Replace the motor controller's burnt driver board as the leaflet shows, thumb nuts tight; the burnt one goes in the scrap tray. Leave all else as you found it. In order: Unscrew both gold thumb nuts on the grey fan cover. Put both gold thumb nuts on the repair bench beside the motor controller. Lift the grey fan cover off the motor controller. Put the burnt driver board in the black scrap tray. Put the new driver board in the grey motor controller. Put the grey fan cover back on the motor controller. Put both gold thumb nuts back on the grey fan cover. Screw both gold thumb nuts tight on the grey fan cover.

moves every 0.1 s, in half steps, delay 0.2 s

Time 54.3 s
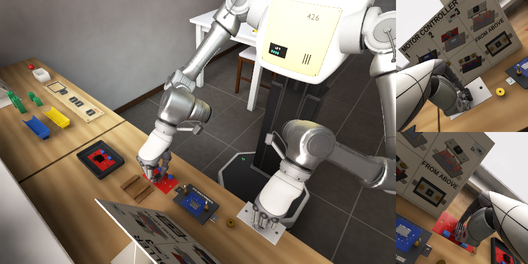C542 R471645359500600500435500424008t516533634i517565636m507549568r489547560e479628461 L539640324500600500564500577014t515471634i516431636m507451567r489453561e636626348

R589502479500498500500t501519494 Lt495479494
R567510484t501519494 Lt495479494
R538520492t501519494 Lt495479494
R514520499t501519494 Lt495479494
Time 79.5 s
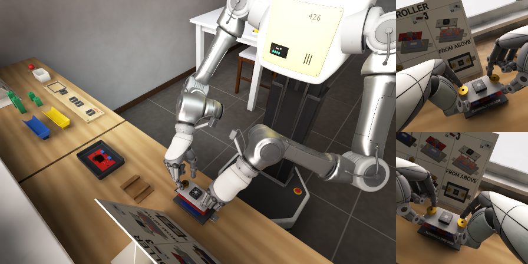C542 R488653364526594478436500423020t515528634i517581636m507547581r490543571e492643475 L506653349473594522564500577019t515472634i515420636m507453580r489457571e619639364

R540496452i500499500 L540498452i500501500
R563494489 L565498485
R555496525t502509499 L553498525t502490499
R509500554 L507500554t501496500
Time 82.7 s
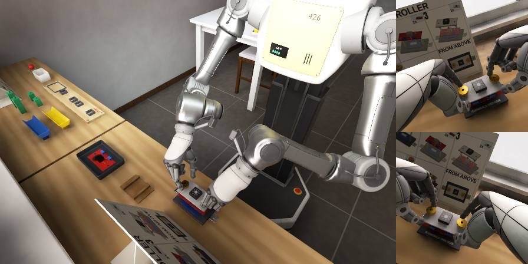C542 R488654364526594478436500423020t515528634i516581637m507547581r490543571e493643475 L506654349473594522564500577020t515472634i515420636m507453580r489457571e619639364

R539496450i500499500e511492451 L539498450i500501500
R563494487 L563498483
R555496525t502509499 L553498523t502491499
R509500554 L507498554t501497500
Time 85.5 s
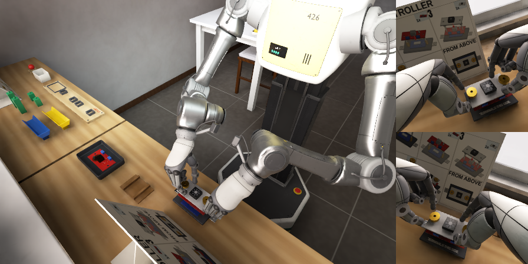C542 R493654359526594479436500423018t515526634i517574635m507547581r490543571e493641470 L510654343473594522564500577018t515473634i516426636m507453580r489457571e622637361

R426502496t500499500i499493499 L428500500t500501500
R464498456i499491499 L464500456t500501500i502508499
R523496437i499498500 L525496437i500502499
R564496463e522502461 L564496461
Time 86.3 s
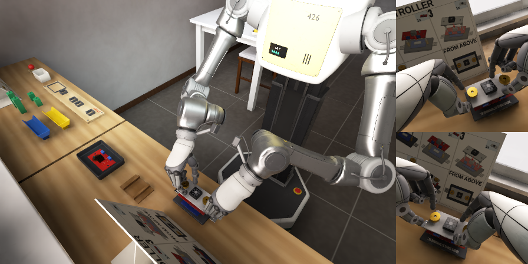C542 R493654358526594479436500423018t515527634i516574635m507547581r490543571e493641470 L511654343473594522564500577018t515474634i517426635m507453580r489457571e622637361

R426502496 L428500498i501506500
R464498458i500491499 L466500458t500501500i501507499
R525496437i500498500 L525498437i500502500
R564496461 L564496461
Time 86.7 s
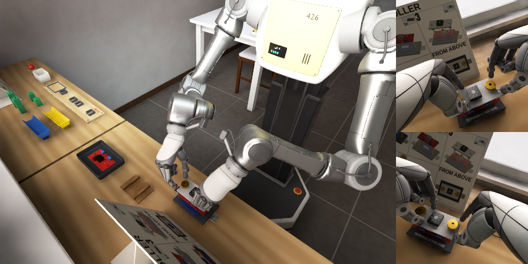C542 R482654362527594478436500423017t515527634i516575636m507547581r490543571e490641476 L500654347474594522564500577017t515472634i516425636m507453580r489457571e614638363

R576496506i500501500 L576496500t502491499i500499500
R536498546t501509499 L536500546
R478500567t500502500 L478498567t500498500e475512521
R438498543 L438498543e442496507
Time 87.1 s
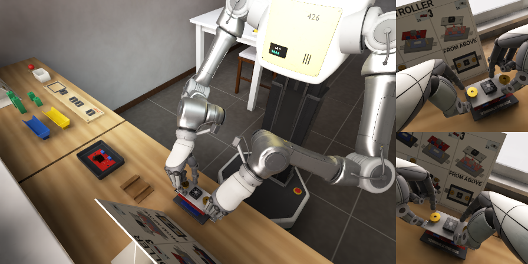C542 R493654358526594479436500423018t515526634i516574636m507547581r490543571e494642469 L511654343473594522564500577018t515473634i517426635m507453580r489457571e621637362

R426502496t500499500 L428500498i502506500e437482489
R466500456i500491499 L466500456i501507499
R525498437i500498500 L525496435i500502500
R564496463e524502461 L564496461
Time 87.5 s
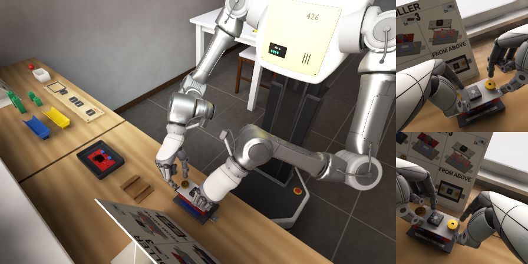C542 R482654362527594478436500423018t515527634i516575636m507547581r490543571e490641476 L500654347474594522564500577017t515472634i517425635m507453580r489457571e614638363

R578494506i500501500e526516501 L578498496
R538498544t502509499 L538500544t501492499
R477500565t501502500 L478498567t500498500
R440500543 L438498543
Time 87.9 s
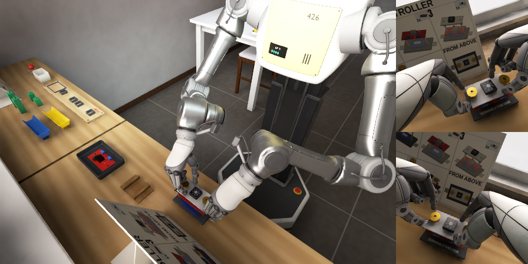C542 R493654358526594479436500423019t515526634i516575636m507547581r490543571e493641470 L510654343473594522564500577018t515473634i517426635m507453580r489457571e622637361

R426502496t500499500i499494499 L430500498t500501500
R464498456i499491498 L466498456i501507499
R525496435i499498499 L525496435i500502500e522478467
R552496461500494502500 L550496459500494502500i499500500
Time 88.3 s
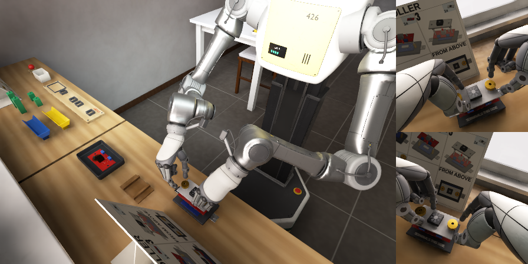C542 R482654362527594478436500423018t515527634i517575636m507547581r490543571e490641476 L500654347474594522564500577017t515473634i517425636m507453580r489457571e614638364

R540494504498482500500t501508499 L538496500498482502500t502491499
R507500528498476500500t502510499 L510500532500474500500t502489499
R491502526498472500500t501504500 L494502530498472498500t500497500
R493500514500478500500t500501500 L495500514498476498500
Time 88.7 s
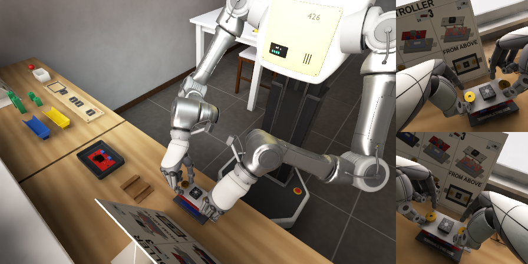C542 R488654358528594481442500418019t515526634i516574635m507547581r490543571e490640470 L506654343471594521558500581018t515474634i516426635m507453580r489457571e618638363

R500498504500488500500t500499500 L500500504t500501500
R504498500 Lt500501500
hold
hold
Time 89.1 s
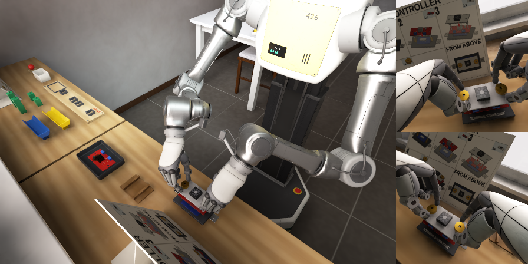C542 R487654360530594484453500412017t515528634i516574635m507547581r490543571e485638474 L505654345470594516547500588017t515472634i516426635m507453580r489457571e614641368

hold
hold
L500498504
hold
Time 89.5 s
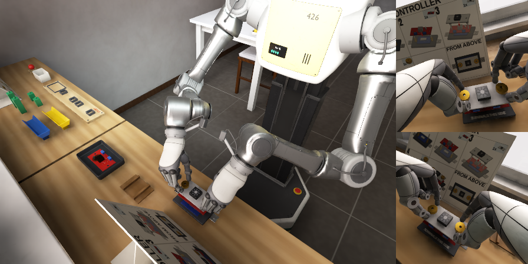C542 R487654360530594484453500412017t515527634i516574635m507547581r490543571e485638474 L505654345470594516547500588017t515473634i516426635m507453580r489457571e614641368

L500498504
hold
hold
hold
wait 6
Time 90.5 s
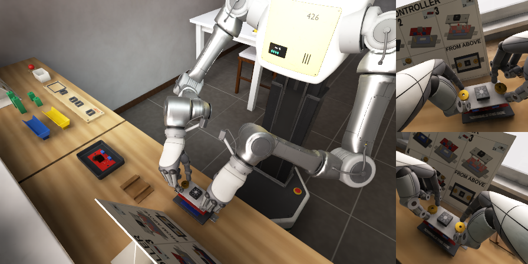C542 R487654360530594484453500412017t515527634i516574635m507547581r490543571e485638474 L505654346470594516547500588017t515473634i516426635m507453580r489457571e614641369

hold
hold
hold
hold
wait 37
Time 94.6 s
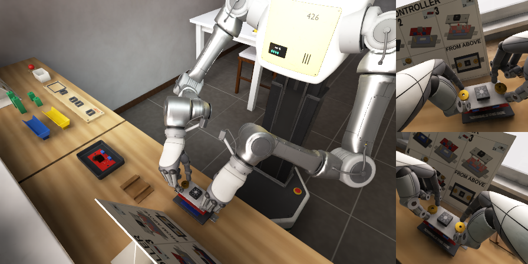C542 R487654360530594484453500412017t515527634i516574635m507547581r490543571e485638474 L505654346470594516547500588017t515473634i516426635m507453580r489457571e614641369

hold
hold
hold
hold
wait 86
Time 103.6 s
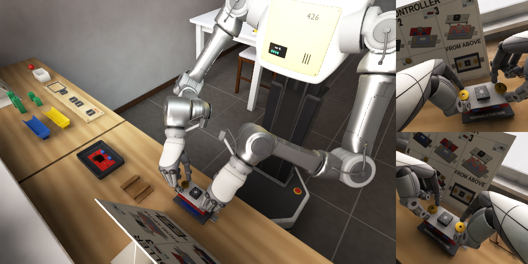C542 R487654360530594484453500412017t515527634i516574635m507547581r490543571e485638474 L505654346470594516547500588017t515473634i516426635m507453580r489457571e614641369

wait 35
Rt500503500i500498500 Lt500496500i500504500
Rt501506500i500495500 Lt501493500i500507500
Rt502509500i501492500 Lt502490500i501510500
Rt501510500i501490500 Lt500497500i500502500
Rt500503499i501497499m500500499 Lt500492497i501508497m500500499r500500499
Rt501511496i502489496m500500497r500501498 Lt501484494i503517494m500500496r500500497
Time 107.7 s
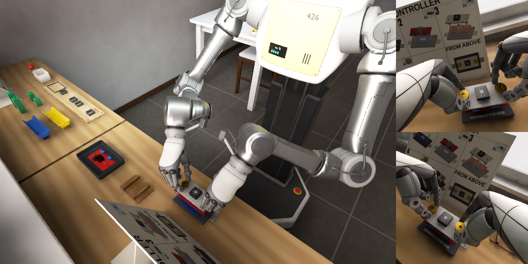C542 R487654360530594484453500412011t515532635i516570636m507547581r490543571e485638474 L505654346470594516547500588010t515468635i516431636m507453580r489457571e614641369

Rt502520492i503481492m500500496r500500497 Lt502478492i504521492
Rt502521493i503481493r500500497 L502496502t502479493m500500497r500500497
R502496502500504500500t502522493i503480493m500500497r500500497 L502496502500504500500t502478492i503521492m500500497r500500497
R500496502500510500500t501515496i502487496m500500497r500500497 L500496502500510500500t502478493m500500497r500500497
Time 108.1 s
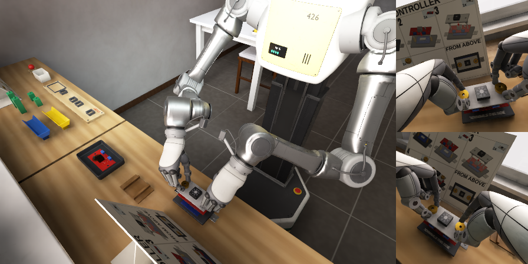C542 R487654360530594484453500412009t516533634i517568635m507547577r490543569e485638474 L505655346470594516547500588008t516467634i517432635m507453576r489457568e614641369

R502496502500518500500t501509498i501492498m500500497r500500497 L500496500500518502500t502478493m500500497r500500497
R502498504500524500500t501510497m500500497r500501497 L502496500500524502500t502478493m500500497r500499497
R502498504500528500500t501510497i500492498m500500497r500501497 L502496500500528500500t502478493m500500497r500499497
R502498504500532500500t501510498m500500497r500501497 L500496500500532500500t502478493m500500497r500499497
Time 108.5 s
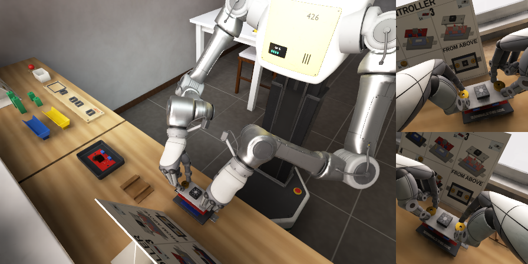C542 R487654360529594481445500416010t516532634i517569635m507548574r490544565e488639474 L505655346471594519555500584008t516467634i517433635m507453573r489456565e615640367

R502498504500536502500 L500496500500536500500t502479493m500500497r500499498
R504498504500538502500t501511497i501490497m500500497r500501498 L500496500500538502500t502479493m500499498e516468455
R504498502500538500500t501513496i502488496m500501497 L500496498500538502500t502479493m500499498r500498499
R504498502500538500500t501515496i502486496r499502499e525506479 L500496498500538500500t502479493
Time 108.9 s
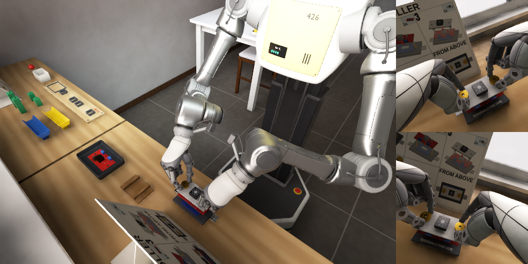C542 R487654361524594475427500431009t516533634i516569635m507548570r489545561e495643472 L505654346477594524573500569007t516466634i516432635m507453569r489455561e619636361

R504498502500538500500t502517495i503484495e507498482 L500496498500538500500t502479493
R504498502500538502500t502519494i503482494e497492480 L500498500502538500500t502479493
R504498502502534502500t502521493i503480493e491488478 L500498500502536500500t502478493
R504498502502530500500t502521493e487486479 L500496500500532500500t502478492
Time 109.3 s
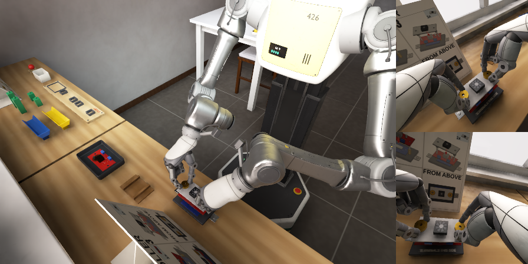C542 R487654361518594470413500450009t516534634i517568635m507549568r489547560e500645469 L505654346483594529586500550008t516467634i517432635m507452567r489453560e621630352

R504498502500526500500t502521493e487486481 L500496500500528500500t502479492
R504498502500522500500t502521493e491490480 L500498500500524500500t502478492
R502498502500516500500t502521493 L500498502500516500500t502478492
R502498502t502521493 L500496502500508502500t502478493
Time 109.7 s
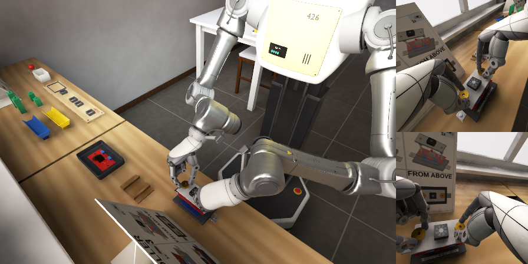C542 R488654361509594467404500472008t516534634i517568635m507549568r489547560e499643466 L505654346491594533596500528008t516467634i516432635m507452567r489453560e620623346

Rt502521493 Lt502478493
Rt502521493 L500498502500502500500t502478492
Rt502520493 Lt502478492
Rt501511497i501490497 Lt501489497i502511497
Rt500499500i500499500 Lt500500501i500500501
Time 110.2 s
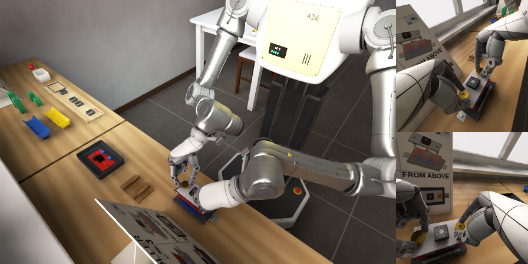C542 R488654361508594466403500477008t516534634i517568635m507549568r489547560e499642464 L505654346492594533597500523009t516467634i516432635m507452567r489453560e620622345

Ri500501500 Lt500501500i500499500
Rt500499500
Ri500500499 Lt500500499i500500499
Rt500499500i500501500 Li500499500
Rt499495500i500504500m500500501 Lt499504500i500495500m500500501
